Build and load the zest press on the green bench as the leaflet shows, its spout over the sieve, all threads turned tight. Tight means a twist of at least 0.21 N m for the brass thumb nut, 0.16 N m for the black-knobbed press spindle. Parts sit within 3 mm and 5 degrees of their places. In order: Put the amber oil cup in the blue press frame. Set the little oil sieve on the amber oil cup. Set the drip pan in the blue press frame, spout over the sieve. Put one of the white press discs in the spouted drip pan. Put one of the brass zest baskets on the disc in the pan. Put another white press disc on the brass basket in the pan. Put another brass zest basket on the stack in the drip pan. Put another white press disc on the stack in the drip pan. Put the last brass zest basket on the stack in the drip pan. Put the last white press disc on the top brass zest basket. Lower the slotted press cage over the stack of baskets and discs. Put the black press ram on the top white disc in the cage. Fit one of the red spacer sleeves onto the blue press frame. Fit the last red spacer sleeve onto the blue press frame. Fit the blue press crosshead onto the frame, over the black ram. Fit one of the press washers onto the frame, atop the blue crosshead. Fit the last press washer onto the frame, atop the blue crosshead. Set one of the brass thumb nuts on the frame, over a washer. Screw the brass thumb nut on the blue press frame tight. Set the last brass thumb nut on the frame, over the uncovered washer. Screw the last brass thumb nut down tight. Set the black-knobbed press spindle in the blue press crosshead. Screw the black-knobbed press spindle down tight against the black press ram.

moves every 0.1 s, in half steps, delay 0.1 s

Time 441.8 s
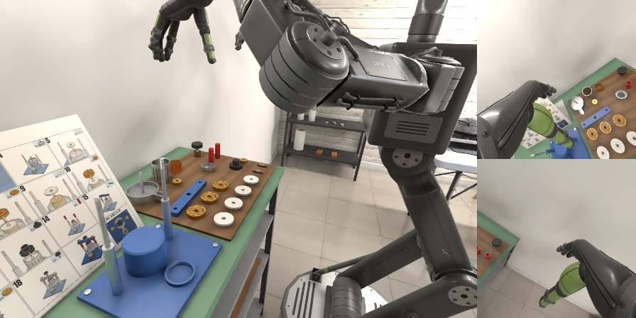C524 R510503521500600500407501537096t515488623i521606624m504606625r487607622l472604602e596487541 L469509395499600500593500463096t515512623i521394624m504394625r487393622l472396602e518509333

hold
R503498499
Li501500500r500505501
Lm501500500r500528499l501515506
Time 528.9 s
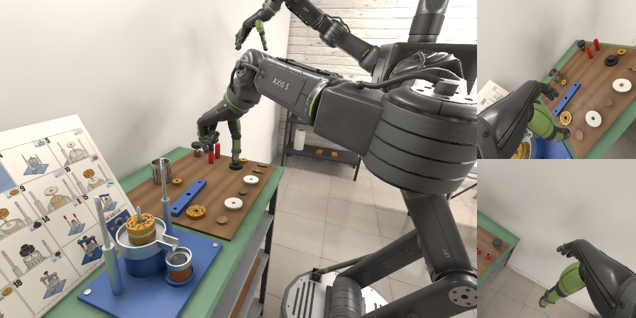C524 R510503520500600500407500537096t515488623i521606624m504606625r487607622l472604602e596487541 L490563390500600500577500436071t514497625i524410625m507410625r490460566l479461559e543522306

L528578516
L515580506
L506578501
L504574500
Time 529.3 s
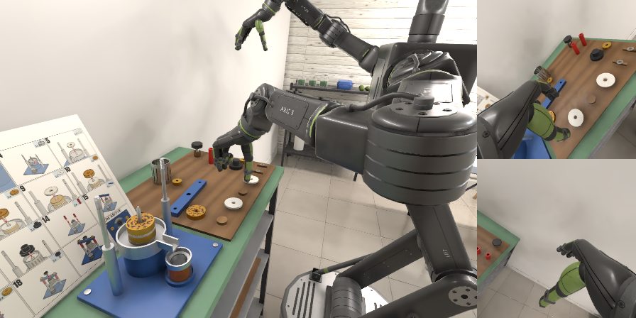C524 R510503520500600500407501537096t515488623i521606624m504606625r487607622l472604602e596487541 L497581394500600500575500434071t514497625i524410625m507410625r490460566l479461559e543528307

L503556499
L502536501
L500516500
hold
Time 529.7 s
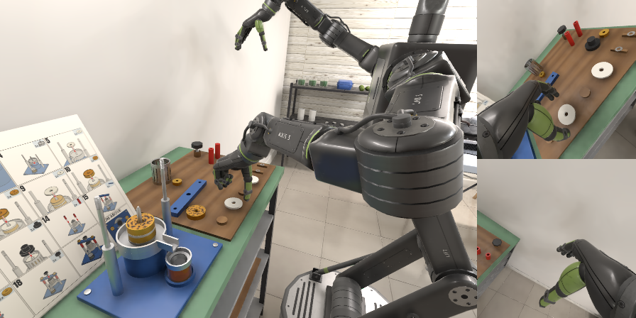C524 R510503520500600500407501537096t515488623i521606624m504606625r487607622l472604602e596487541 L497593394500600500575500434071t514497625i524410625m507410625r490460566l479461559e543531308

hold
hold
L503508499t501496500i500505500m500505500
L503520499
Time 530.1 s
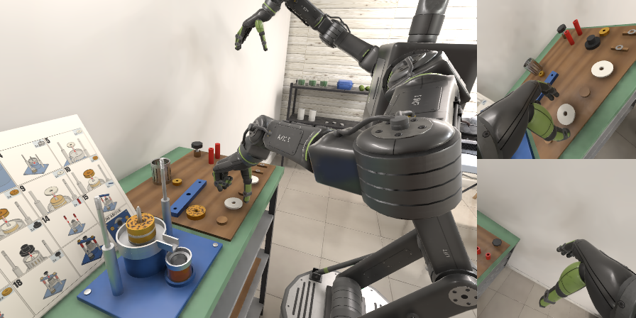C524 R510503520500600500407500537096t515488623i521606624m504606625r487607622l472604602e596487541 L497594394500600500575500434070t515496625i524411625m507411625r490460566l479461559e543531308

L502526501t500496500i500505500m500505500
L502524501t500496500i500505500m500505500
L500520500t500496500i500505500m500505500
L502516501t500496500i500505500m500505500
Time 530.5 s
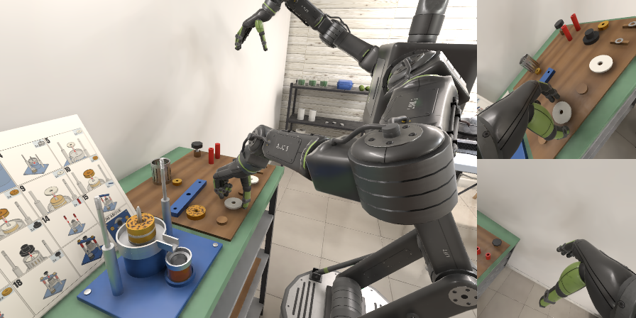C524 R510503520500600500407501537096t515488623i521606624m504606625r487607622l472604602e596487541 L497599394500600500575500434057t515491625i524418625m507418625r490460566l479461559e543533309

Lt500496500i500505500m500505500
Lt500496500i500505500m500505500
Lt500496500i500505500m500505500
Lt500496500i500505500m500505500
